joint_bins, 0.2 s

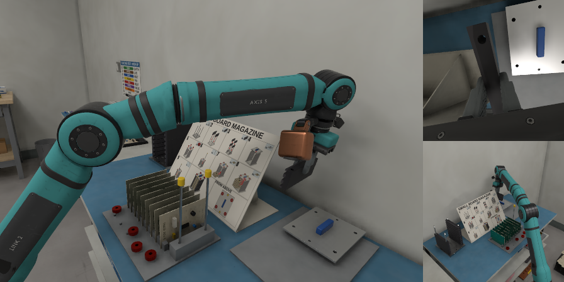R joints 38 30 53 9 100 150, 763 -510 189, 4 17 -98, -11 -98 -18, 19. Base. Camera 120 -718 463, 72 61 -32, 66 -75 4

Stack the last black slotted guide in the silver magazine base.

129 131 102 132 146 102 22 128 128 128
